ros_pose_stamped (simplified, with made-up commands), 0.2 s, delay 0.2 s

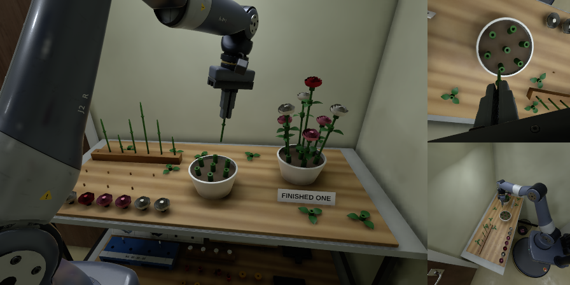R 493 -282 238, -5 17 -98, -39 90 18, 5. Base. Camera -108 -255 477, 88 1 -48, -1 -100 -4
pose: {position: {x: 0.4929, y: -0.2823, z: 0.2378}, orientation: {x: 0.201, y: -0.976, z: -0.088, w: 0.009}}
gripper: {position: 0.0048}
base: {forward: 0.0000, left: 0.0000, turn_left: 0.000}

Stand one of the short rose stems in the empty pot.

pose: {position: {x: 0.4830, y: -0.3081, z: 0.2149}, orientation: {x: 0.196, y: -0.977, z: -0.087, w: 0.012}}
gripper: {position: 0.0000}
base: {forward: -0.0001, left: 0.0001, turn_left: 0.000}
